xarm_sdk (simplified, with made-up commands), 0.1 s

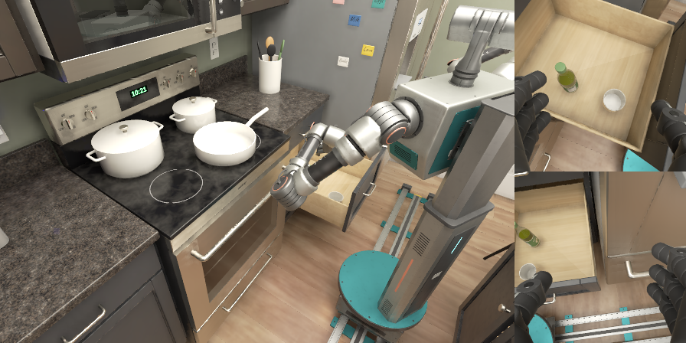R 458 -381 983, 64 29 -71, 42 -91 0, 99, tips 0 -59 145, 23 58 147, 0 57 146, -23 57 147. L 424 117 854, 49 -45 -75, -68 -73 0, 105, tips 0 62 145, 23 -60 147, 0 -60 147, -23 -60 147. Base. Camera -476 944 1657, 71 -34 -62, -43 -90 0
right.set_servo_cartesian([457.9, -380.5, 982.6, 179.6, -44.9, 25.0])
right.set_gripper_position(669)
right.move_thumb(0.0, -59.4, 145.3)
right.move_index(23.0, 58.1, 146.6)
right.move_middle(0.0, 57.5, 146.4)
right.move_ring(-23.0, 57.2, 147.0)
left.set_servo_cartesian([424.2, 117.1, 853.7, 180.0, -41.8, -42.9])
left.set_gripper_position(707)
left.move_thumb(0.0, 62.2, 145.2)
left.move_index(23.0, -60.4, 146.7)
left.move_middle(0.0, -60.4, 146.7)
left.move_ring(-23.0, -60.1, 146.8)
base.move(0.0, 0.0, 0.0)

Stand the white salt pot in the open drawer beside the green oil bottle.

finish()
